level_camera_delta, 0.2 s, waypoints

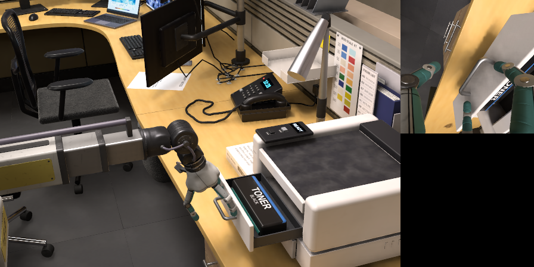R 11 871 1199, 33 94 9, 90 -34 25, 111, tips 0 -64 147, 55 32 147, -55 32 146. Camera 1019, -2 47 88, 100 4 0

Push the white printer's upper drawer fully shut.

R520500505500500500501t500500500i500500500m500500501
